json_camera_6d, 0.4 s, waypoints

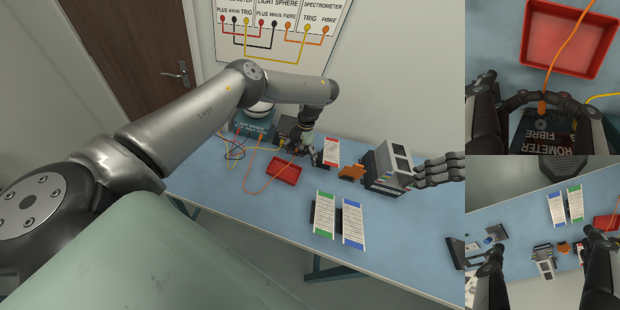R 459 74 333, 0 63 78, -84 -43 34, 126, tips 0 -75 145, 23 74 147, 0 74 147, -23 74 147. L 271 0 742, 2 71 71, -92 -26 29, 0, tips 0 10 129, 23 -80 145, 0 -6 131, -23 -84 143. Base. Head 33 51. Camera 1477, 0 -63 -78
{"right": {"position": [0.459, 0.074, 0.333], "rotation": [-0.546, 0.654, -0.524, -0.838, -0.425, 0.343], "gripper": 0.126, "thumb": [0.000, -0.075, 0.145], "index": [0.023, 0.074, 0.147], "middle": [0.000, 0.074, 0.147], "ring": [-0.023, 0.074, 0.147]}, "left": {"position": [0.271, 0.000, 0.742], "rotation": [-0.390, 0.659, -0.643, -0.920, -0.260, 0.292], "gripper": 0.000, "thumb": [0.000, 0.010, 0.129], "index": [0.023, -0.080, 0.145], "middle": [0.000, -0.006, 0.131], "ring": [-0.023, -0.084, 0.143]}, "base": [0.000, 0.000, 0.000], "head": [0.577, 0.893]}

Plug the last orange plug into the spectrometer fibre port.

{"right": {"position": [0.459, 0.074, 0.333], "rotation": [-0.546, 0.655, -0.522, -0.838, -0.425, 0.344], "gripper": 0.126, "thumb": [0.000, -0.075, 0.145], "index": [0.023, 0.074, 0.147], "middle": [0.000, 0.074, 0.147], "ring": [-0.023, 0.074, 0.147]}, "left": {"position": [0.272, -0.006, 0.745], "rotation": [-0.387, 0.679, -0.623, -0.921, -0.258, 0.291], "gripper": 0.000, "thumb": [0.000, 0.003, 0.124], "index": [0.023, -0.080, 0.144], "middle": [0.000, 0.006, 0.123], "ring": [-0.023, -0.089, 0.140]}, "base": [0.000, 0.000, 0.000], "head": [0.574, 0.893]}
